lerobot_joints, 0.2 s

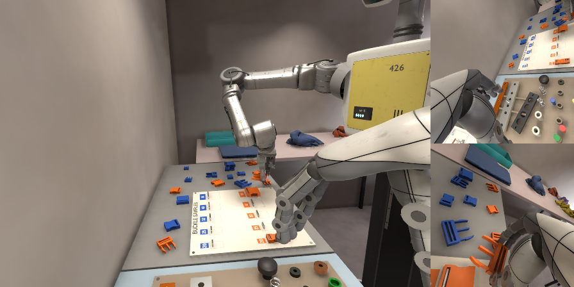R joints 79 58 -109 120 -90 87 27, 342 -284 869, 0 1 -100, -64 -77 0, 51, tips 13 17 134, 26 84 135, 8 85 135, -12 46 60. L joints 60 85 -54 111 109 -56 -24, 602 343 1066, 0 0 -100, -50 86 0, 104, tips 9 10 133, 25 -112 135, 6 -113 135, -11 -113 131. Torso joints 750. Base. Camera 789 488 1224, -29 -93 -23, -95 30 -4
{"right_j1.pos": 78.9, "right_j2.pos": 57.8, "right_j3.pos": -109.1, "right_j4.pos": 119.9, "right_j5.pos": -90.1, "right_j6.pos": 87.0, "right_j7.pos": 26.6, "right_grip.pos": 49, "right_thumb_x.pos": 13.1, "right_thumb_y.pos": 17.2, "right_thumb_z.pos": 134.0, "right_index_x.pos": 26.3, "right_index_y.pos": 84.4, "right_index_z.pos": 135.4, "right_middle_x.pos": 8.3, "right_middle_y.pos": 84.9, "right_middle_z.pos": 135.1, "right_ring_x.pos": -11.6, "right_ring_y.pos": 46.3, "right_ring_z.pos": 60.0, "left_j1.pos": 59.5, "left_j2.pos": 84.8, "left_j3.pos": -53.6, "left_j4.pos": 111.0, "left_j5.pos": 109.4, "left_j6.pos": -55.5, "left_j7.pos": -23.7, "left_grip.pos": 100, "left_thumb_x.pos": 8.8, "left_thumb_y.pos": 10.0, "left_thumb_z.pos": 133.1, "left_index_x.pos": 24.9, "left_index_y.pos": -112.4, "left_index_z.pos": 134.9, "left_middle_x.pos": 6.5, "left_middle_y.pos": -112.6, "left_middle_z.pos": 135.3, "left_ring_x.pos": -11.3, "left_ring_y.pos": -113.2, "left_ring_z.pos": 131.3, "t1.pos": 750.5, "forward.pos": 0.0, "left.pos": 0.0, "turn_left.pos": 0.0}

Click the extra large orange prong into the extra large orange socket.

{"right_j1.pos": 79.0, "right_j2.pos": 49.5, "right_j3.pos": -110.5, "right_j4.pos": 123.4, "right_j5.pos": -97.6, "right_j6.pos": 89.5, "right_j7.pos": 25.0, "right_grip.pos": 35, "right_thumb_x.pos": 17.1, "right_thumb_y.pos": 63.3, "right_thumb_z.pos": 117.9, "right_index_x.pos": 23.7, "right_index_y.pos": 58.8, "right_index_z.pos": 129.4, "right_middle_x.pos": 6.8, "right_middle_y.pos": 60.9, "right_middle_z.pos": 127.9, "right_ring_x.pos": -11.6, "right_ring_y.pos": 46.3, "right_ring_z.pos": 60.0, "left_j1.pos": 59.5, "left_j2.pos": 84.8, "left_j3.pos": -53.5, "left_j4.pos": 111.0, "left_j5.pos": 109.5, "left_j6.pos": -55.5, "left_j7.pos": -23.8, "left_grip.pos": 100, "left_thumb_x.pos": 8.8, "left_thumb_y.pos": 10.0, "left_thumb_z.pos": 133.1, "left_index_x.pos": 24.9, "left_index_y.pos": -112.4, "left_index_z.pos": 134.9, "left_middle_x.pos": 6.5, "left_middle_y.pos": -112.6, "left_middle_z.pos": 135.3, "left_ring_x.pos": -11.3, "left_ring_y.pos": -113.2, "left_ring_z.pos": 131.3, "t1.pos": 750.7, "forward.pos": 0.1, "left.pos": 0.0, "turn_left.pos": 0.0}
